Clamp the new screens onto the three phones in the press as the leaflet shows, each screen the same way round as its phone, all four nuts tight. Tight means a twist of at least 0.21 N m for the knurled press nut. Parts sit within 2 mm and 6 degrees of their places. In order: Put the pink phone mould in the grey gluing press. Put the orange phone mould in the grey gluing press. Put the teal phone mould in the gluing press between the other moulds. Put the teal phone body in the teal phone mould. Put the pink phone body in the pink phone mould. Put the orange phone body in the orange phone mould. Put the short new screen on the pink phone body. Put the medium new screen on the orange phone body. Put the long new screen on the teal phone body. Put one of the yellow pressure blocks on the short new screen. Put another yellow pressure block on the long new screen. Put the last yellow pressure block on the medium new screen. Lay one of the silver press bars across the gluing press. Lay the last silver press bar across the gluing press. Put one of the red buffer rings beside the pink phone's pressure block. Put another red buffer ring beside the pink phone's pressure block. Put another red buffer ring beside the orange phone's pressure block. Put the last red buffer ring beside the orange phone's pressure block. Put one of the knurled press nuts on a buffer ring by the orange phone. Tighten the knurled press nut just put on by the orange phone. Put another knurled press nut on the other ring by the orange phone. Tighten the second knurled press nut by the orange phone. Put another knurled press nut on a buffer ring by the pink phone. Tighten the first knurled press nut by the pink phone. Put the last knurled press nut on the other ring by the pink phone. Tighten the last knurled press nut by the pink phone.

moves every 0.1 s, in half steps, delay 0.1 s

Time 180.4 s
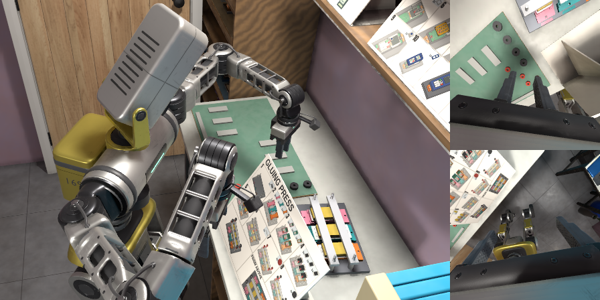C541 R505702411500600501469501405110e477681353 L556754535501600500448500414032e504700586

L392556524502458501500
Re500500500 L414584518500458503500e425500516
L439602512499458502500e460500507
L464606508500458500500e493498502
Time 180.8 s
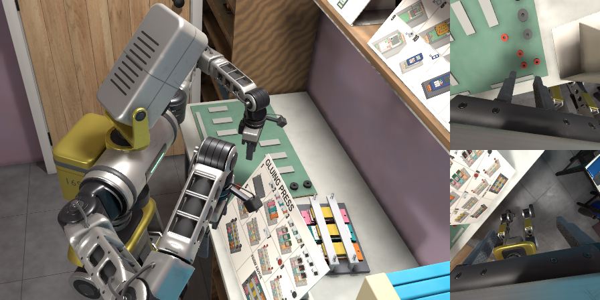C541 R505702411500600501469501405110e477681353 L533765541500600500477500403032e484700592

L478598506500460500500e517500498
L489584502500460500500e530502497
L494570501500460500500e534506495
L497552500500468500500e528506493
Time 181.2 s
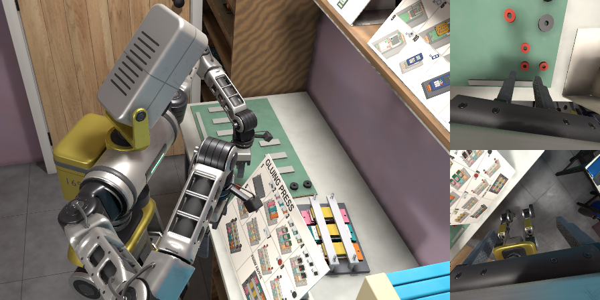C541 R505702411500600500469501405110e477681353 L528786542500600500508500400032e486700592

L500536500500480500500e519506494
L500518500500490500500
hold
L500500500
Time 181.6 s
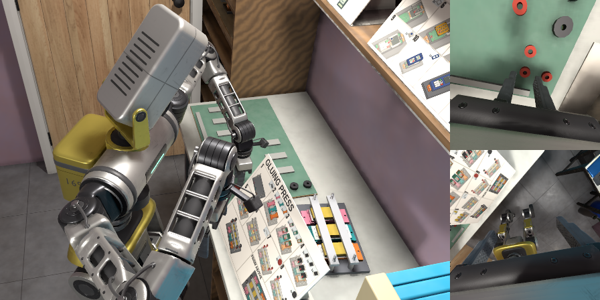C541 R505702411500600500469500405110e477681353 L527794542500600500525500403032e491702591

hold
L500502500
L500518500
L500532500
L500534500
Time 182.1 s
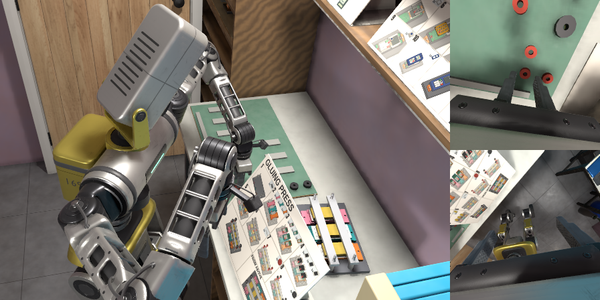C541 R505702411500600500469501405110e477681353 L527797542500600500525500403032e492702591

L500528500
L500514500
L500504500
hold
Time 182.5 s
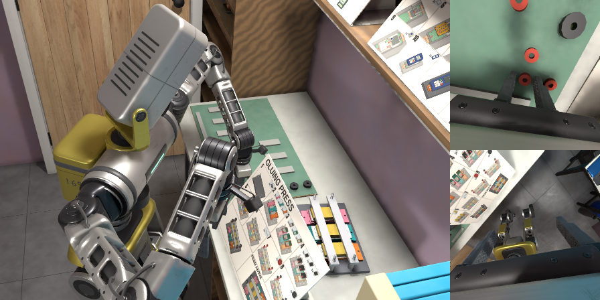C541 R505702411500600500469500405110e477681353 L527802542500600500525500403032e496703590

L500500500500500500479
hold
hold
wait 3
L500478500
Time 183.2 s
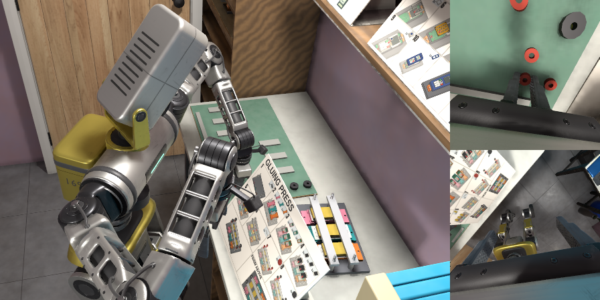C541 R505702411500600500469501405110e477681353 L527802542500600500525500403020e496703590

L500452500
L506426499
L516412499
L543418500500500500500
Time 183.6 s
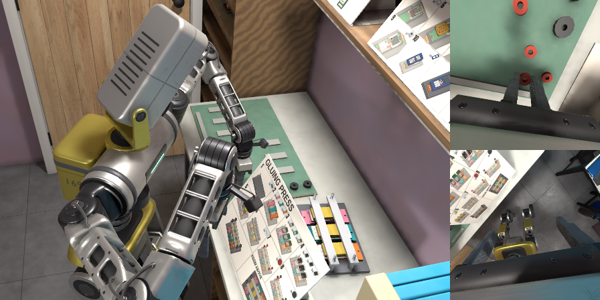C541 R505702411500600500469500405110e477681353 L528792542500600500525500403020e490701591

L574432498
L598458496
L608482493
L611496486
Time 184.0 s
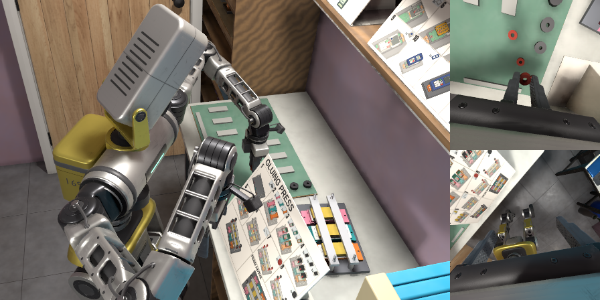C541 R505702411500600500469500405110e477681353 L542778541500600500525500403020e494701590

L611500476e590506460
L608500463e593502450
L604500455e589502442
L597502448e584504435
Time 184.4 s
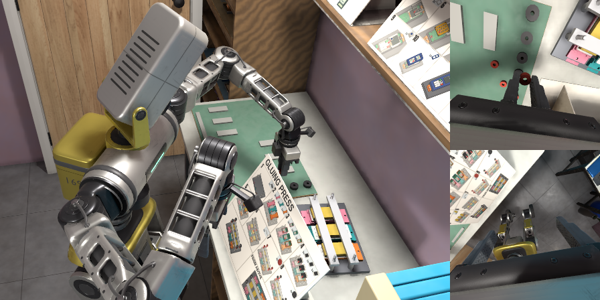C541 R505702411500600500469501405110e477681353 L565777536499600500525500403020e513703582

L588504443
L574510448
L560518457
L536528475
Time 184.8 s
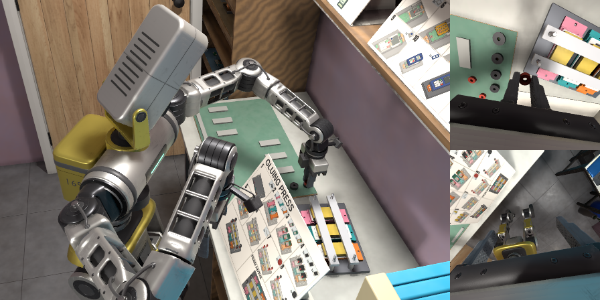C541 R505702411500600500469500405110e477681353 L584778525499600500525500403020e529704567

L516530489
L504520498
hold
hold
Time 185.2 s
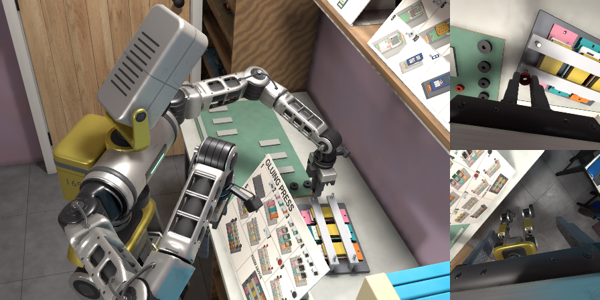C541 R505702411500600500469500405110e477681353 L589783521500600500525500403020e533707561

hold
L500502500
L500504500
L500506500
L500506500
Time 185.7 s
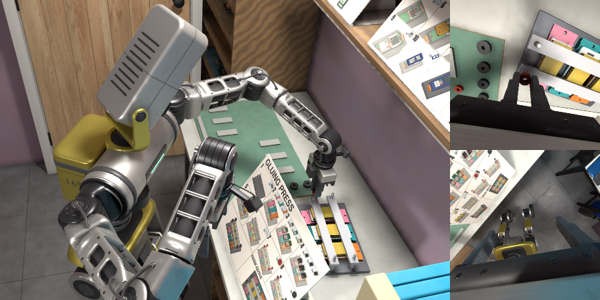C541 R505702411500600500469500405110e477681353 L589784521500600500525500403020e533707561

L500508500
L500508500
hold
hold
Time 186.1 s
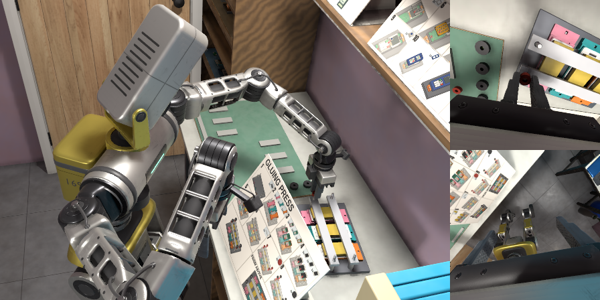C541 R505702411500600500469501405110e477681353 L589785521500600500525500403020e534708561

hold
L500512500
L500522500
L500524500
L500520500500500500510
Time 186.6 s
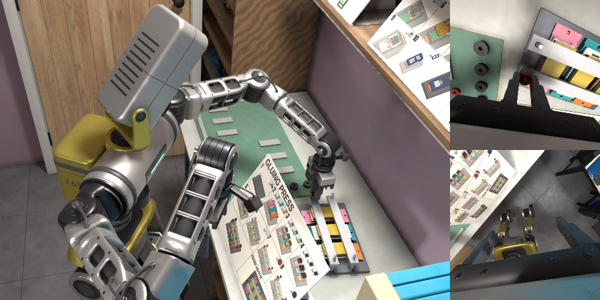C541 R505702411500600500469501405110e477681353 L589788521500600500525500403020e534709560

L500512500500500500508
hold
hold
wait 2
L500478500
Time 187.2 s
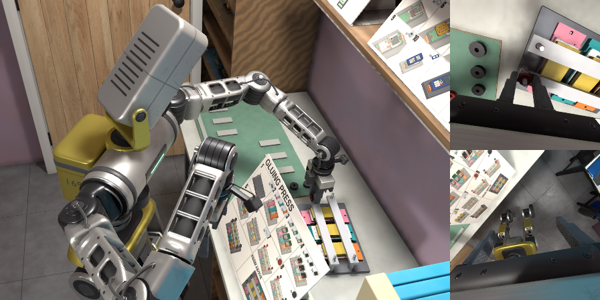C541 R505702411500600500469501405110e477681353 L590791521500600500525500403028e534710560

L499452502500498500504
L496424502500486500500
L488408506500474500500
L463400520500466500500
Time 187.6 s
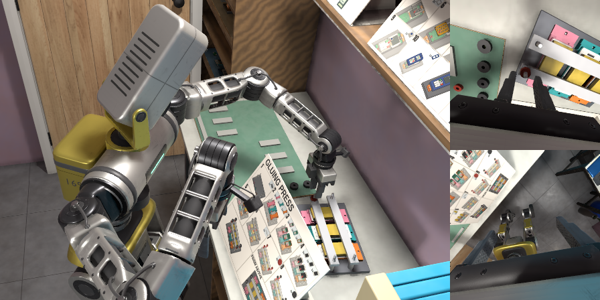C541 R505702411500600500469500405110e477681353 L589781521500600500529500404032e533707562

L436406535500462500500
L408434549499460502500
L390464557499460502500
L378488556500460503500
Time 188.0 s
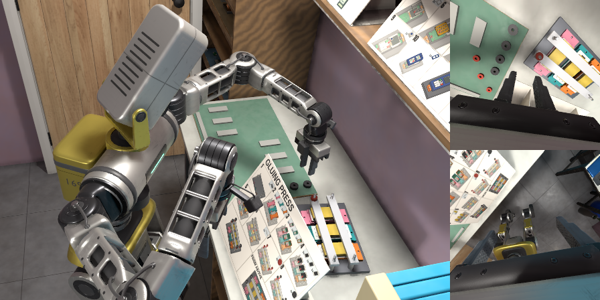C541 R505702411500600501469501405110e477681353 L577762528501600500554499416032e522701575

L372498547500460503500
L370502520500460503500
L372508494500460503500
L392542474500462503500
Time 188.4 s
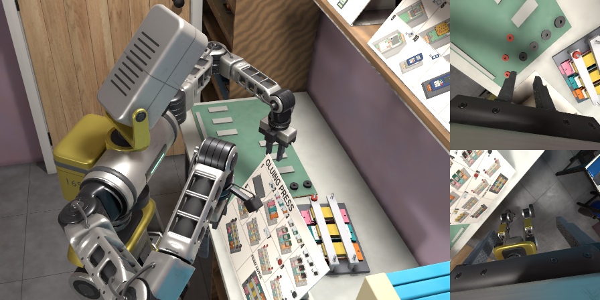C541 R505702411500600501469501405110e477681353 L550760537501600500576499435032e499701589

L418578463499462502500
L448600469499460502500
L473604482499460502500
L488594493499460502500
